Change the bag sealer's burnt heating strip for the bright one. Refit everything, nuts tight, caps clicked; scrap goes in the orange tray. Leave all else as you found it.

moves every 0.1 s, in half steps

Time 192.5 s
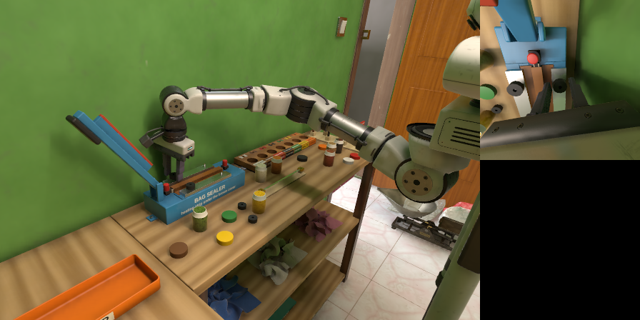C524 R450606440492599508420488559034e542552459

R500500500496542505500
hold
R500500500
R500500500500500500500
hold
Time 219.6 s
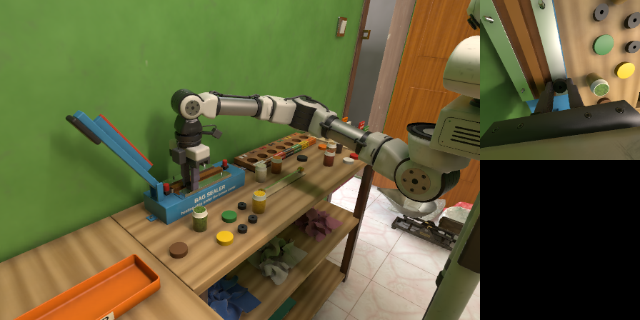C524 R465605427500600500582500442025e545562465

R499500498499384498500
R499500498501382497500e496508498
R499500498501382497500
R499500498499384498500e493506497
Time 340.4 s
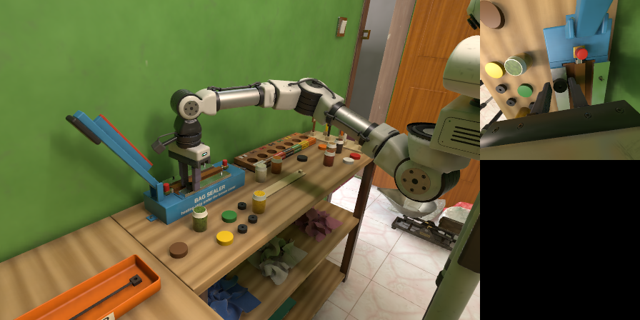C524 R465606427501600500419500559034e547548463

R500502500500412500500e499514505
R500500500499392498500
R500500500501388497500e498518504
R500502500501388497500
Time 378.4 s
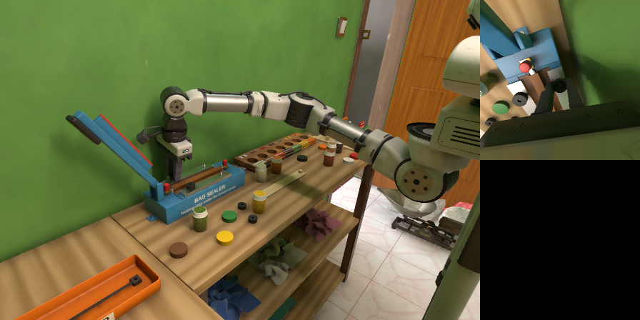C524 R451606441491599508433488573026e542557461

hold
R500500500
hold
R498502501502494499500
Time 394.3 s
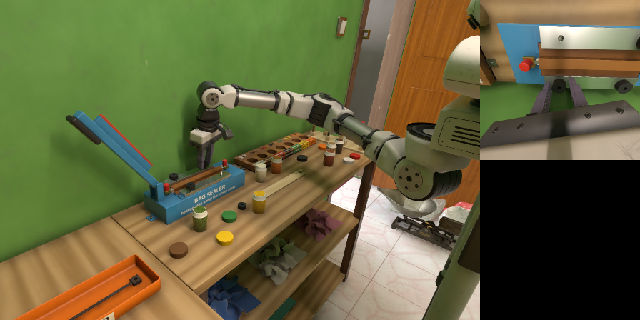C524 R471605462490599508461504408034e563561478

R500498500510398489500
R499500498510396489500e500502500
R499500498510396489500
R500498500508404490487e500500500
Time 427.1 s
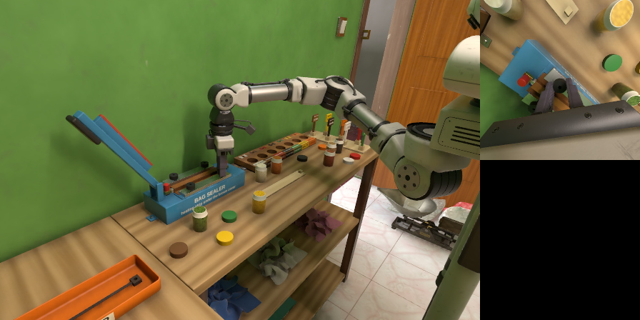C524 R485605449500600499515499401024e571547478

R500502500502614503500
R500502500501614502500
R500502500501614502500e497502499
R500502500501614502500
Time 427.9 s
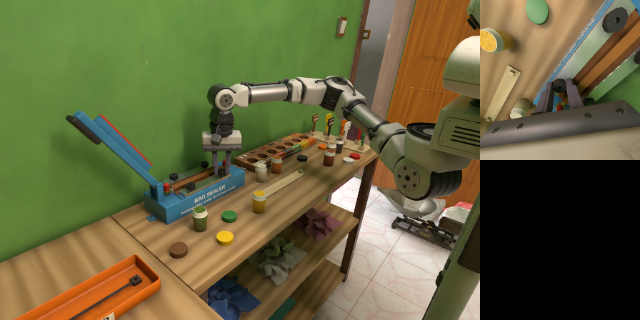C524 R485606449501600500400501500024e570548478

R500502500502614503500e501504502
R500502500502614503500
R500502500502606503500
R500502500501566502500
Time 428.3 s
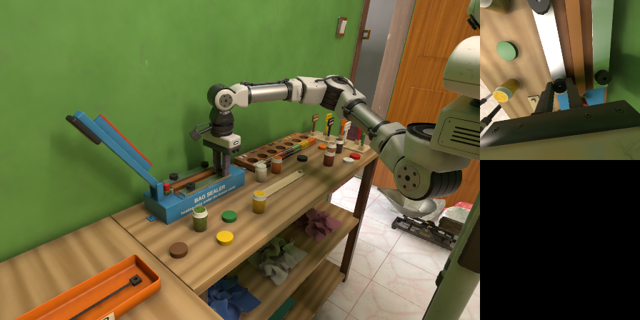C524 R485606449501600500429501571024e570547477

R500502500501524502500
hold
hold
R500502500501500502510
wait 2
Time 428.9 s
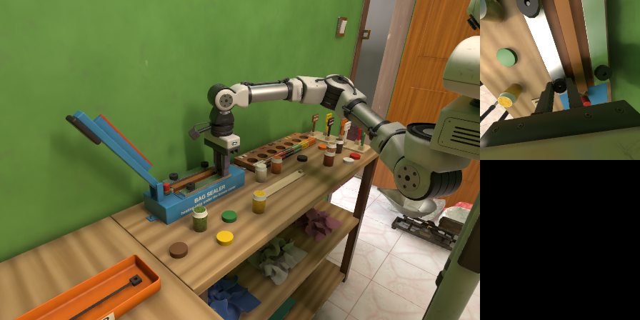C524 R485606449501600500433500574024e571547477

hold
hold
hold
R498498501500490500500
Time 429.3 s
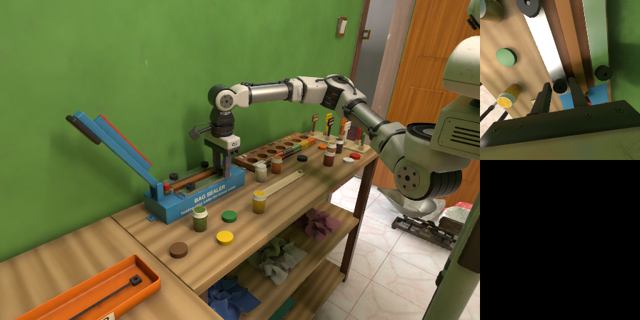C524 R485606449500600500433500574034e571547477

R498498501500452500500e498504501
R499500498501410497500
R499500498501390497500e497522507
R500500500499386498500
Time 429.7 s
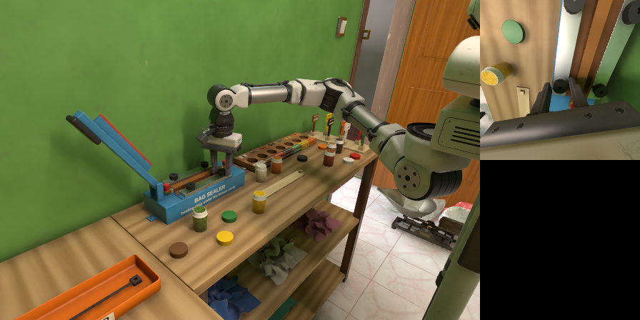C524 R485606449500600501404500527034e570550478

R501500502499386498500e500522507
R500500500499386498500
R499500498499386498500e498518504
R500500500501388497500
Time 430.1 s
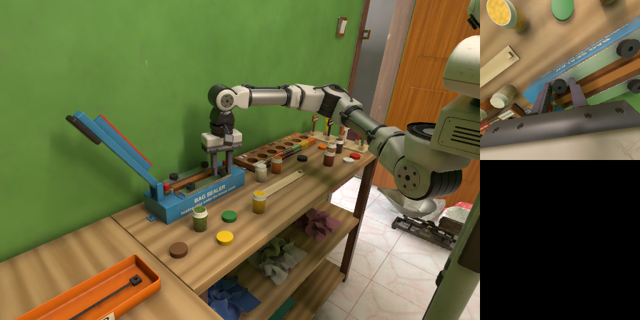C524 R485606449499600500417500444034e570554480

R500500500501388497500
R500500500499386498500e498520504
R500500500499386498500
R500500500499386498500e497516502
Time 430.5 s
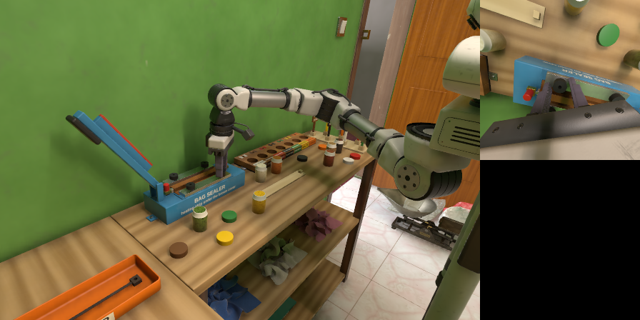C524 R485605449499600500487500401034e569559480

R499500498501386497500
R500500500502386499500e496512500
R502500499499386498500
R500498500499388498500e498512501
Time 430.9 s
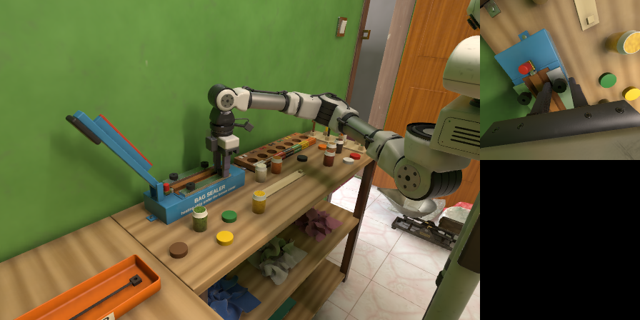C524 R485605449500600500567500426034e568563481

R500500500499388498500
R500500500501386497500e495508499
R500500500501386497500e502488499
R500498500499386498500e503478498
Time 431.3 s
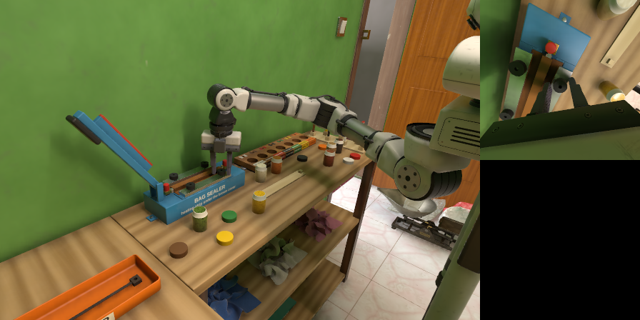C524 R485605449500600500600500502034e568563481

R500500500499386498500
R500500500499394498487e501508502
R500500500500434500500
hold
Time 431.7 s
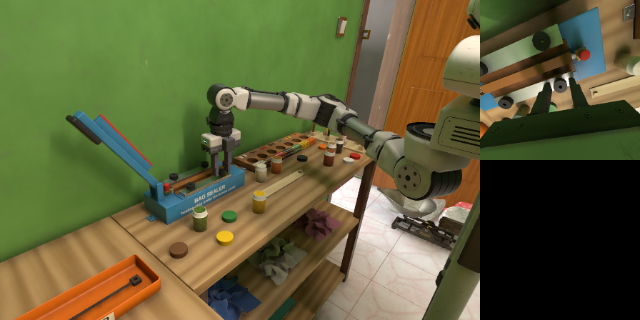C524 R485605449500600500575500566034e568563481

R500500500500496500500
hold
hold
R499500498500510500500
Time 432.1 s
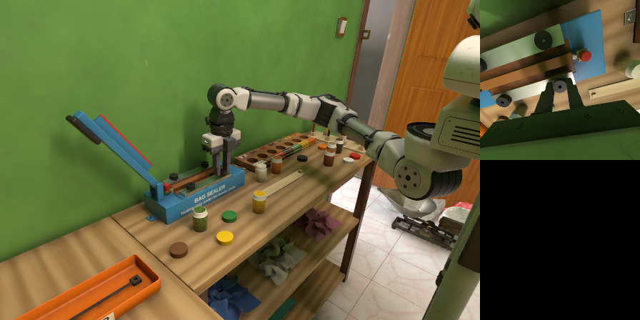C524 R485605449500600500574500568025e568563481

R499500498500548500496
R499500498501590502500e502490499
R499500498501610502500e503480498
R500500500499614503500
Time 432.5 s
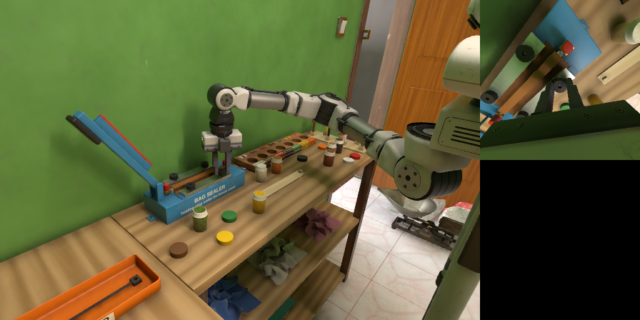C524 R485605449501600500598499518025e568561480

R500500500499614503500e504486500
R500500500501614502500
R500500500501614502500e506482499
R500500500502614503500
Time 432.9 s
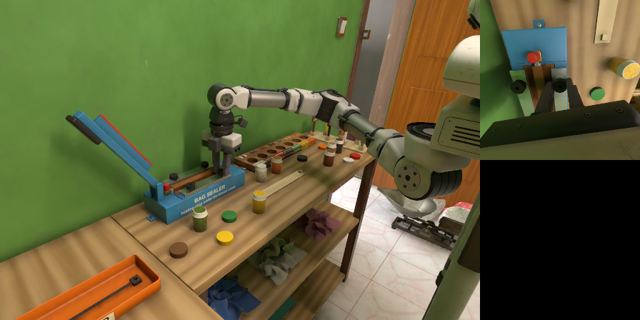C524 R485605449500600499578499437025e569558480

R500500500502614503500e505478497
R500500500501612502500
R500500500501612502500e504476495
R500500500501614502500
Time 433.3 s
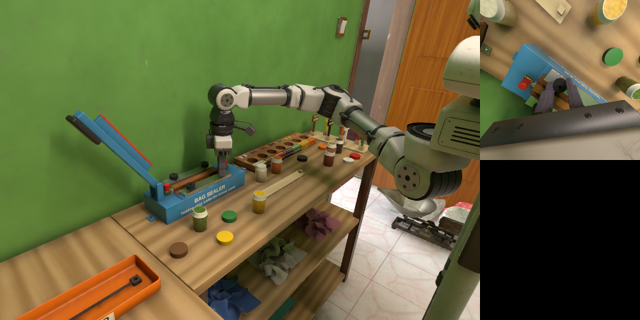C524 R485605449500600500504500400025e570553479

R500500500501614502500e503474493
R500500500501614502500
R500500500501614502500e505472492
R500500500501614502500
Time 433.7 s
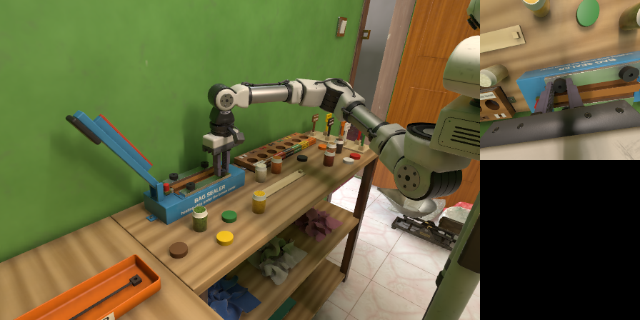C524 R485605449500600500427500432025e570548478

R500500500501614502500e500502500
R500500500499614503500
R500500500500614504500
R500500500502614503500e501500502
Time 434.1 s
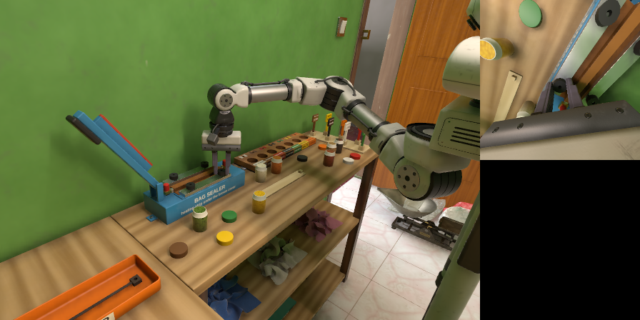C524 R485605449500600500401500511025e570547478

R500500500501614502500
R500500500501606502500
R500500500501566502500
R500500500501524502500
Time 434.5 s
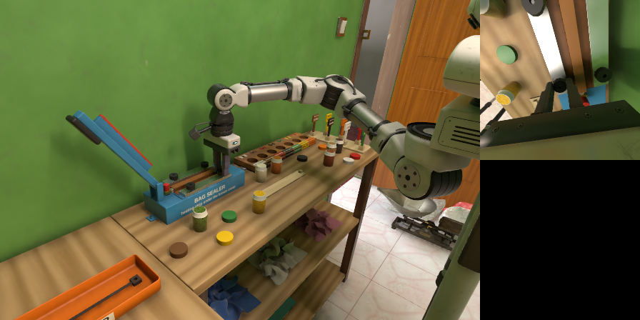C524 R485605449501600500431501573024e570546477

hold
hold
R500500500500500500510
hold
hold
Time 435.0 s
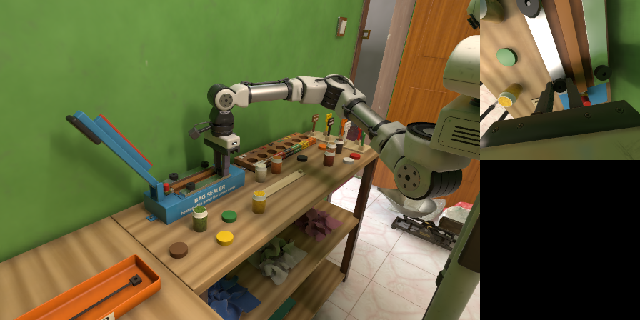C524 R485605449501600500433500574027e570546477

hold
hold
hold
R500500500500492500500
R500500500500452500500e498506501
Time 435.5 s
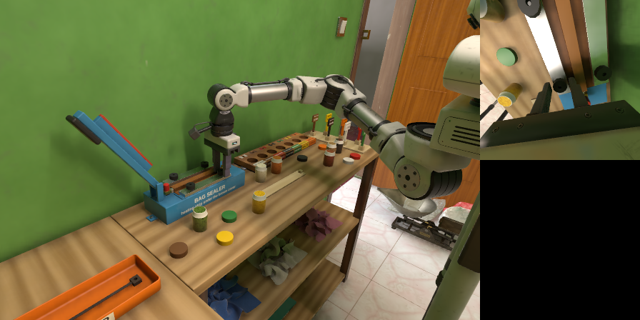C524 R485605449501600500431500573034e570547477

R500500500500408500500
R500500500499390498500e497522507
R500500500501388497500
R499500498501386497500e496522505
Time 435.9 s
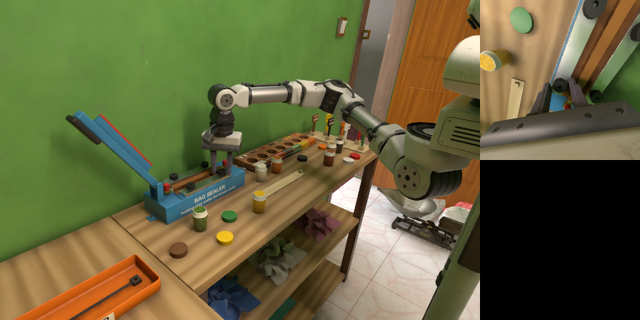C524 R485605449500600501400500506034e570551479

R499500498499386498500
R498500501499386498500e499522505
R498500501499386498500
R500500500499386498500e498518504
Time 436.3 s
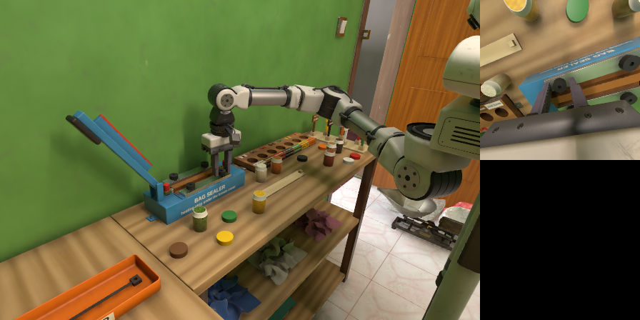C524 R485605449499600500431500428034e569556480

R500502500501388497500
R500500500501388497500e497516502
R499500498499386498500
R500500500499386498500e498512501
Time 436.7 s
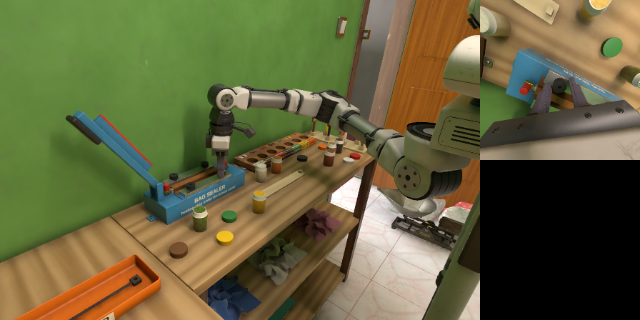C524 R485605449500600500509500400034e569560481

R500502500499386498500
R500500500499386498500
R502500499501386497500e496512500
R500500500502386499500
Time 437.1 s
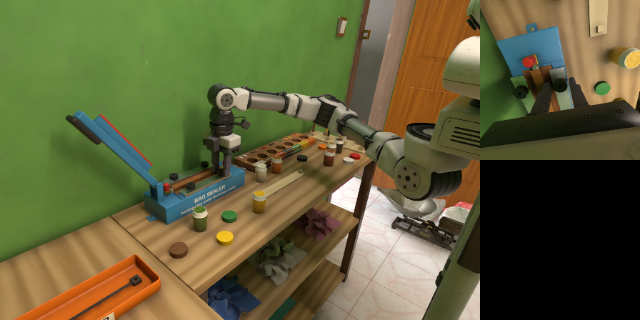C524 R485605449500600499581500442034e568563481

R500500500499386498500e498512501
R500500500499386498500e502488499
R499500498499388498500e503478498
R502500499499388498500
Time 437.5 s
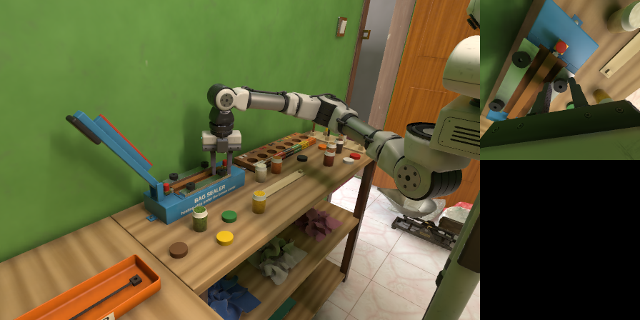C524 R485605449500600499597500523034e568562481

R500500500499394498487e497504499
R500500500500434500500
R500500500500476500500
hold
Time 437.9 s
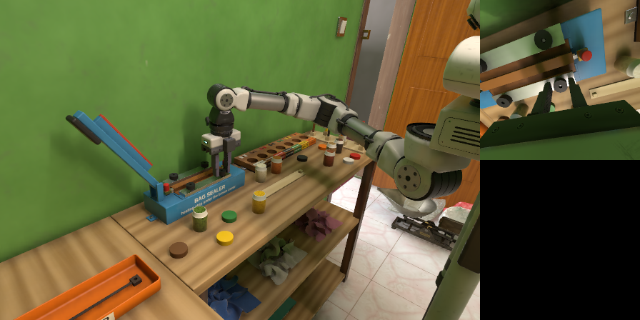C524 R485605449501600499574500567026e568563481

hold
hold
R497500499501508502500
R497500499501548502496
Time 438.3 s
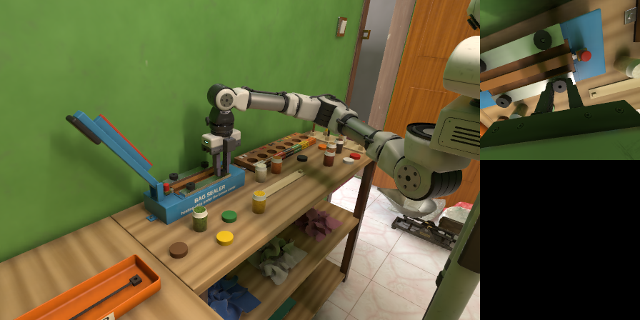C524 R485605449501600500575500566025e568563481

R497500499501592502500e502490499
R498500501501612502500
R498500501501614502500e504486500
R498500501502614503500e506478499
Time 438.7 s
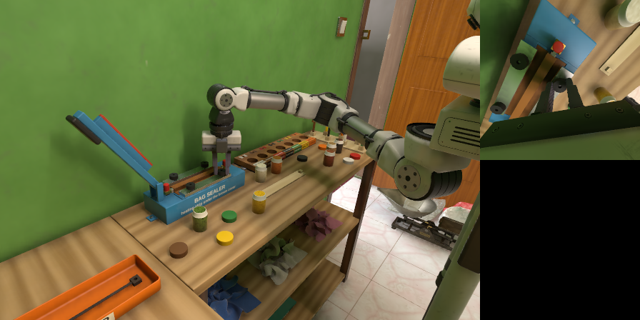C524 R485605449501600499600499497024e568561480

R498500501502614503500
R498500501502614503500e506482499
R500500500500614504500
R500500500502614503500e506482499
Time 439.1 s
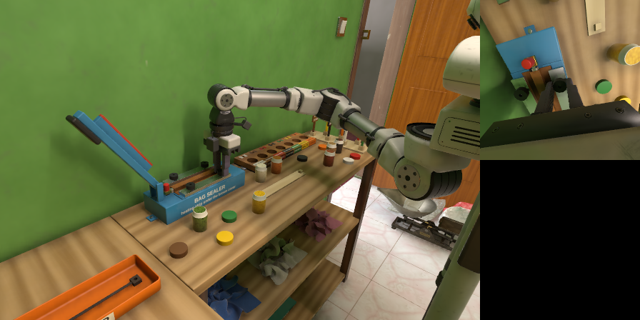C524 R485605449499600499563500422024e569557480

R500500500501614502500e504474495
R500500500501614502500
R500500500501614502500e504478495
R500500500501614502500
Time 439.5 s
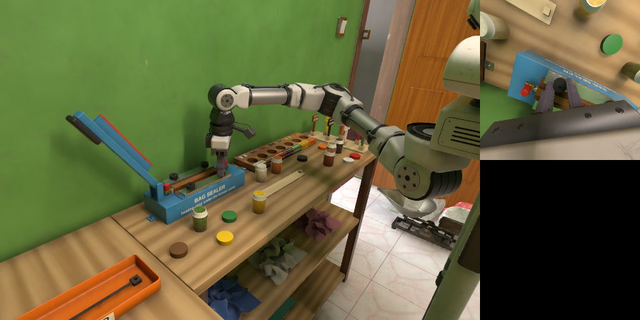C524 R485606449499600500482500402024e570552479

R500500500501614502500e503474493
R500500500499614503500
R500500500499614503500e505474492
R500500500501612502500e499498498
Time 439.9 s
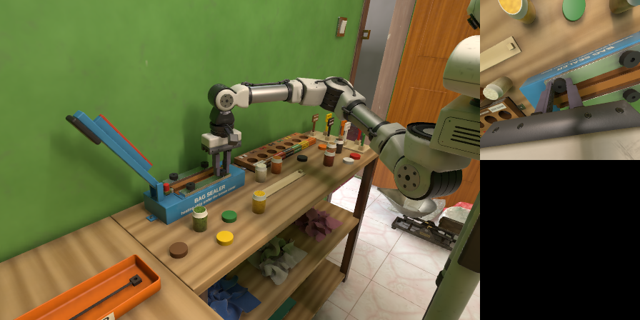C524 R485606449500600500414500449024e571547478

R500500500501612502500
R500500500499614503500
R499500498500614504500e501502502
R499500498502614503500
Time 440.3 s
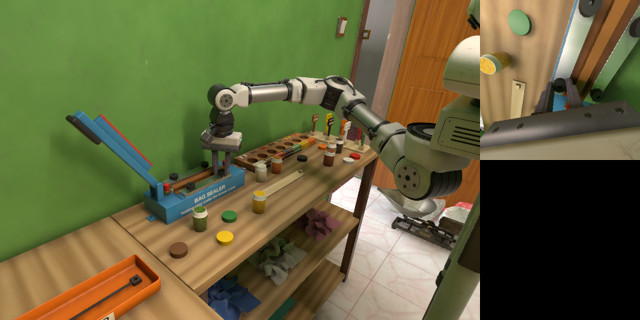C524 R485606449500600500405500531024e570548478

R500500500501606502500
R500500500501566502500
R500500500501524502500
hold
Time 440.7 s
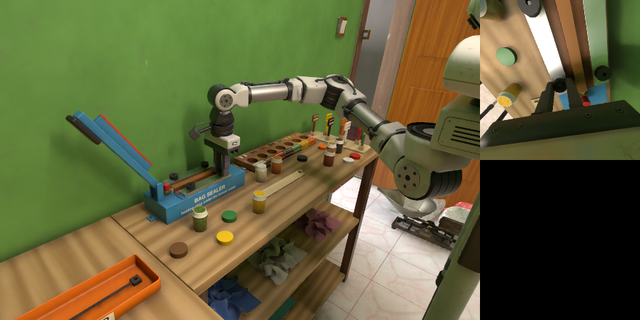C524 R485606449500600500433500574024e570547477

hold
R500500500500500500510
hold
hold
hold
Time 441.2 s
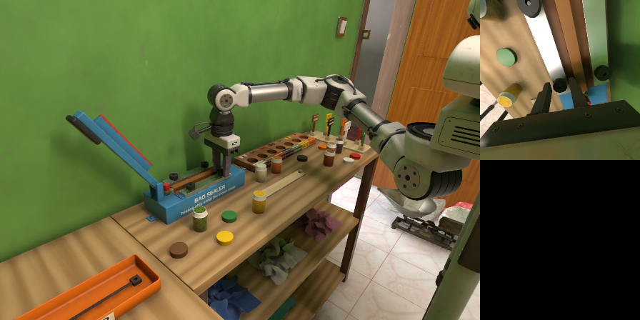C524 R485606449500600500433500574034e570547478

R498500501500492500500
R498500501500452500500e498506501
R499500498499410498500
R502500499499392498500e497522507
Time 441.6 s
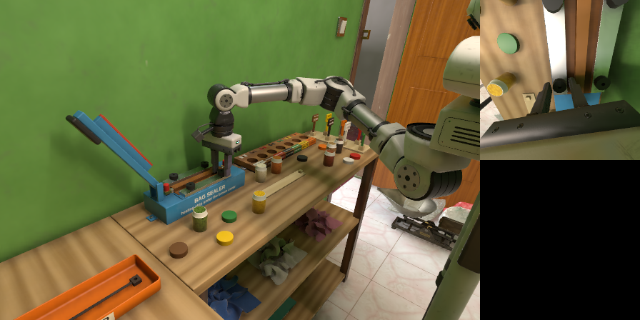C524 R485606449500600500411500546034e570549478

R500500500499390498500
R500500500501388497500e499520505
R500502500501388497500
R500500500499388498500e499520505
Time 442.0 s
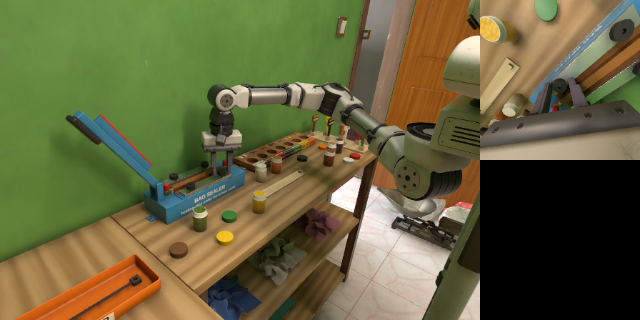C524 R485606449500600501406500465034e570553479

R500500500499388498500
R500500500499388498500e498520504
R499502498499388498500
R498500501499388498500e497516502
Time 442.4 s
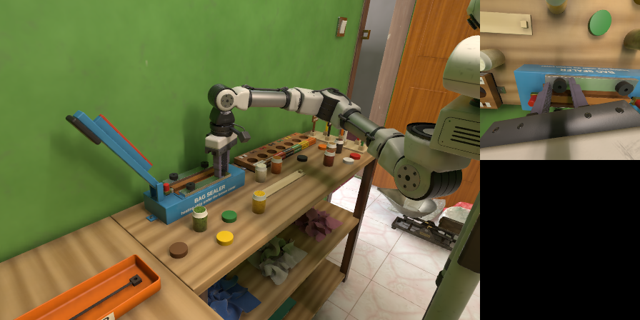C524 R485606449499600500464500407034e569558480

R500500500501388497500
R500500500502388499500e496512500
R499500498499388498500
R500500500499388498500e498512501
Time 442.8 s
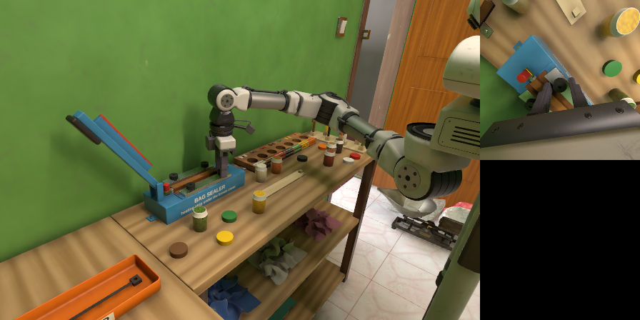C524 R485606449500600500546500411034e568562481

R500500500499388498500
R500500500499388498500
R500500500499388498500e498512501
R502500499501388497500e499492498
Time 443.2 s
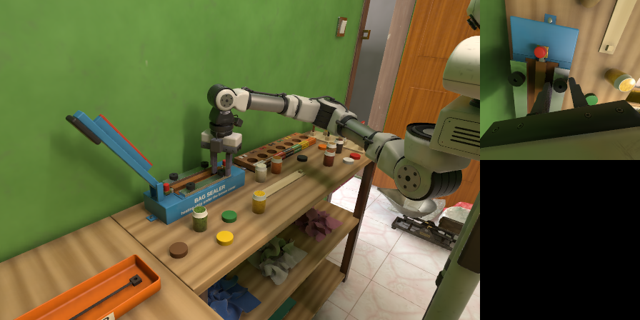C524 R485606449500600499597500475034e568565481

R502500499502388499500e503476498
R500500500500388500500
R500500500499388498500e497504499
R500500500499388498500
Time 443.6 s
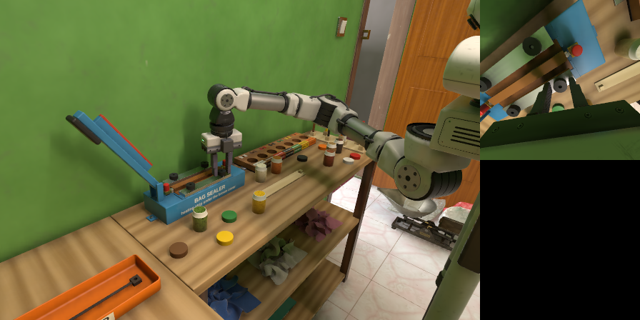C524 R485606449500600500583500556034e568563481

R500500500499388498500e498510501
R500500500499388498500
R500500500501396497480
R500502500502434499500e497504499
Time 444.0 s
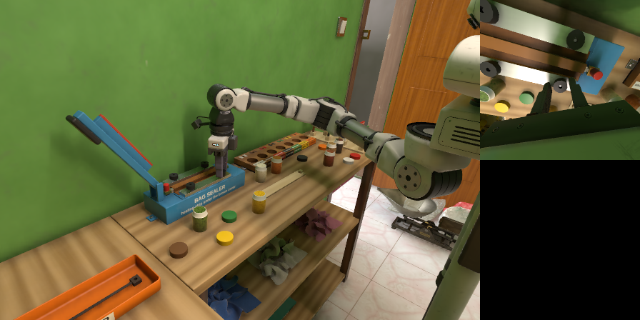C524 R485606449501600500515500599034e567566481

R500500500500476500500
R500500500
hold
hold
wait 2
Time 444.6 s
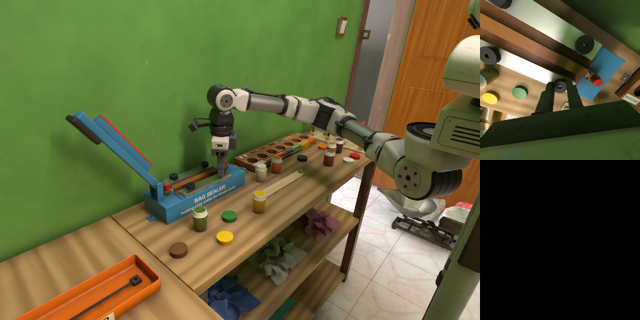C524 R485606449501600500505500600023e567566481

R499500498500548500500e508466498
R500500500499596503500e510452497
R500500500499614503500
R499500498501614502500e503482498
